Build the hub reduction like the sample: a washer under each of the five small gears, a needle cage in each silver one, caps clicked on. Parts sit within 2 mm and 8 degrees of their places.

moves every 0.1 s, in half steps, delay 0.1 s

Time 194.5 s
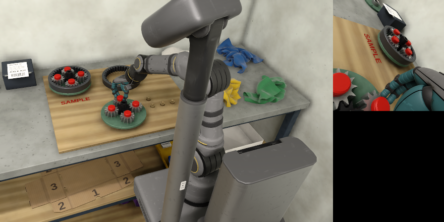C539 R474685496500600500423500563027t513520604i520560605m506559605e539609424

R501498502t500499500m500501500
R499488503t500499500
R497478502t500503500i500498500m500497500
R498478501t500509500i500492500m500491500
Rt500507500m500494500
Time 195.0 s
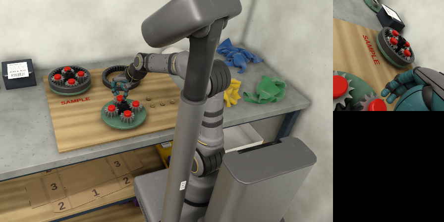C539 R473682496500600500423500563023t513521604i520558605m506557605e540609423

R501496502t500505499i500498500m500498499
Rt500500501i500499500m500498500
Rt500503500i500495500m500495500
Ri500495500m500496500
Rt500502500i500497500m500499500
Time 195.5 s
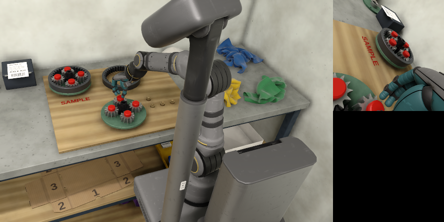C539 R473682496500600500423500563012t513526605i520552605m506551605e540609423

Rt500507498i499498499m500498499
Rt500501500i500499500m500499500
Rt500504498i500498499m500498499
R501506502t501508497i500495498m499496498
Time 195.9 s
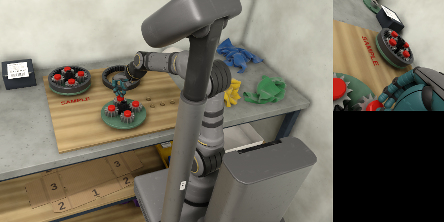C539 R473682496500600500423500563006t513531604i520550605m506549605e540609423

R501512502t500499501i500500501m500500501
R501516502t500501500i500500501m500499500
R500516500t500504499i499498500m500498500
R503520501t500503499i500499500
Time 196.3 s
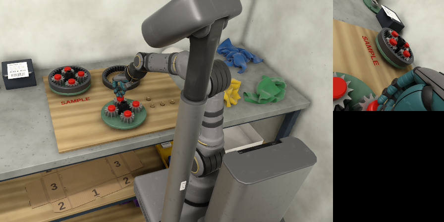C539 R473683497499600500423499563000t513534603i519546604m505547604e539609423

R503524501t500501500i500501500m500499500
R503526501t500499501
Rt500497502m500501501
Rt499496502i500502501m500502501
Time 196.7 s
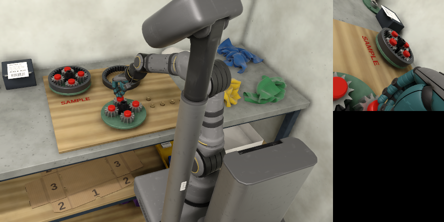C539 R473683496499600501423499563000t513537602i519546604m505546604e539609424

hold
R501518502t499495501
R501510502
R503502501m500502501
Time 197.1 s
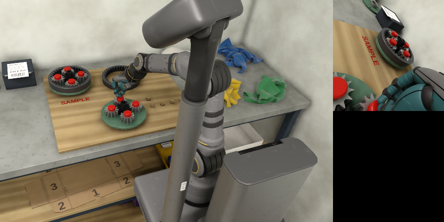C539 R473683496499600500423499563000t513536602i519546604m505546604e539609424

R503494501t500495502i501503501m500503501
R503492501t500493502i501506501m500505501
Rt500489501i501511501m500510501
Rt500487501i500512501m500512501
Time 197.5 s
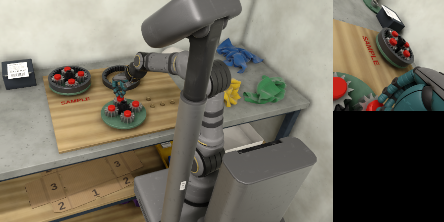C539 R473682496500600500423500563007t513530604i520549605m505550605e540609423

Rt500489500i500510500m500510500
hold
hold
Ri500501500
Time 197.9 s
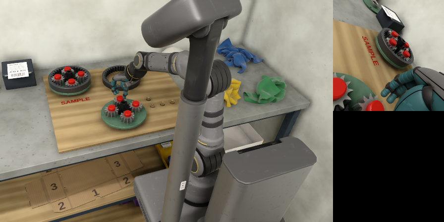C539 R473682496500600500423500563030t513518604i520561605m505561605e540609423

R501502502
R501508502
R499516503
R499518503
R501516502
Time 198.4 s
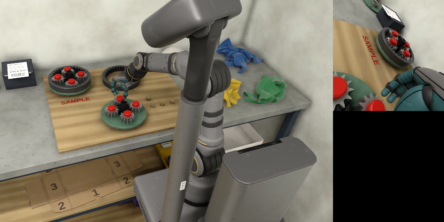C539 R473684497500600500423500563031t513518604i520561605m505561605e539609424

hold
R501504502
hold
hold
